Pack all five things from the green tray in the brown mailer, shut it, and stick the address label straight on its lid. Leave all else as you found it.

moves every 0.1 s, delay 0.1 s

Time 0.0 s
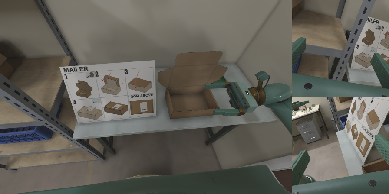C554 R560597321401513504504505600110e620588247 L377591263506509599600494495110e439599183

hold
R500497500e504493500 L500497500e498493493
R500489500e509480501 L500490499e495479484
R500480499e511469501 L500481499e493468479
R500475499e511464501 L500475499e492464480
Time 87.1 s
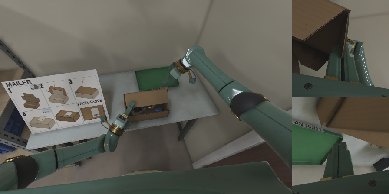C554 R526635373451587507451479415000e580582303 L488627337551469580508409460002e413602260

R462512483 L503508482489501498500
R463514483 L502509485490501498500
R467514485 L502508488491501499500
R478512487 L501506491492501499500
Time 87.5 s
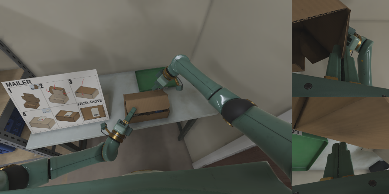C554 R509641366451587507451479415000e573588300 L489631330550482585504403477002e408602254

R487509491 L501503494494501499518
R495504495 L501501496496500500500
hold
hold
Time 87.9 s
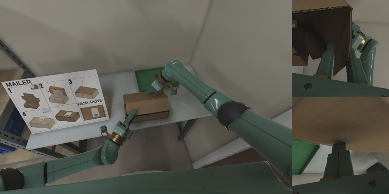C554 R505643363451587507451479415000e571589299 L490632328550487586504401483020e407602252

L499499499
L495499492
L491499484
L488499477
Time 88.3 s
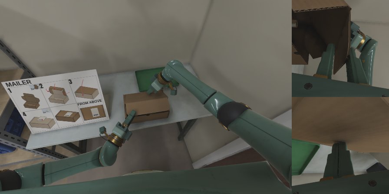C554 R505643363450587507451479415000e571589298 L488632325550487586504401483020e404602250

L487499474
L491494478496500499500e484493488
L498489486492499498500e487493492
L508482499490498498500
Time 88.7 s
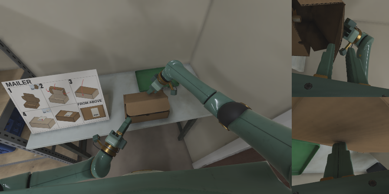C554 R505643363451587507451479415000e572589299 L484630316550492586503401489020e398599245

L518479509488498498500
L530483518486498497500
L539492523484497497500e529513518
L544501524483497497500e538514524
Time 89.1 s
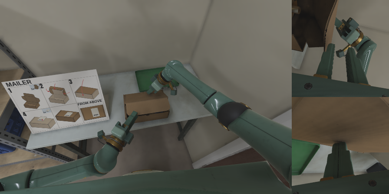C554 R505643363451587508451479415000e572589299 L496623323546508588499400509020e405602248

L543508520484498498480e539511523
L538505510487498498500
L530500501490499499500
L517499497
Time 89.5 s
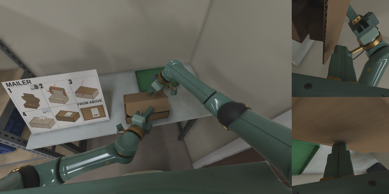C554 R505643363450587507451479415000e571589298 L512625328545523586496404528000e419607255

L506499498498500500500
hold
L499500500
hold
hold
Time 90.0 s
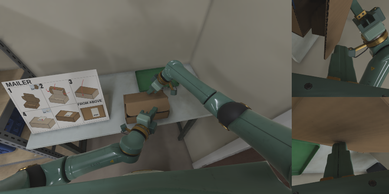C554 R505643363450587507451479415000e571589298 L514625328545525586496405530000e421607256

hold
L500507500501499500500
L500514500502498499500
L500518502505498500500
L499519504509499501500
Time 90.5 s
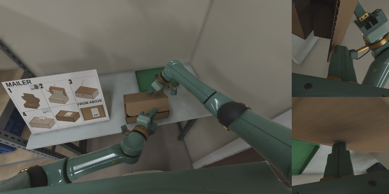C554 R505643363451587507451479415000e571589298 L514629328543522587494404527000e423608253

R501500499 L498519507511500502500
L497518509511500503500
R501500498 L497514511510500503500
L497510512510500502500
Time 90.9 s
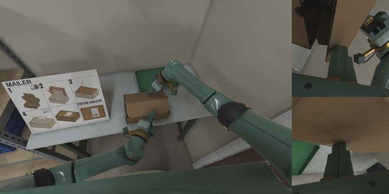C554 R505643363451587507451479415000e572589298 L513637331543510590497401512000e427609254

R501501498 L496507514510500502500
L496506515510499502500
R501502497499500500500 L496506516510499502500
R501503497 L496506515511499502500
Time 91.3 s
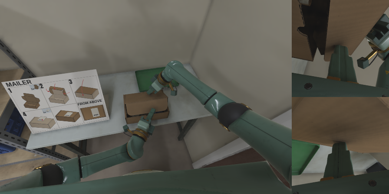C554 R505643363450586508451479415000e572589298 L512640336543498590500400498000e432608258

R501505496 L497506511509499502500
R501506494 L498507506507499502500
R502508493 L499508500
R502509493 L500509496
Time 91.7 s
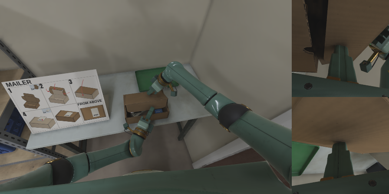C554 R505644362450586508451479415000e572590297 L511643339543489590502401486000e437608260

R502510493 L501507493499500500500
R502510494 L501503492497500500500
R502510494 L501499492495499499500
R502510495 L501497494495499499500
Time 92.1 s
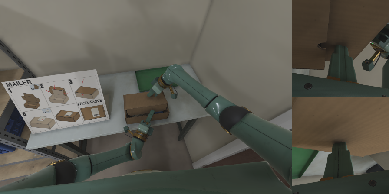C554 R506646360450586508451479415000e573592296 L512647336543491590502401489000e437609257

L501497497497499499500
R501506496
hold
R501504497
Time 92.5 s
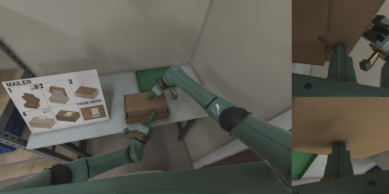C554 R506648360450586508451479415000e573592295 L512646335542494591501400493000e436609256

L500498499
L497496492500500500500
R501504498 L492493484498500499500
R501505499 L486488478494498497500e473502484
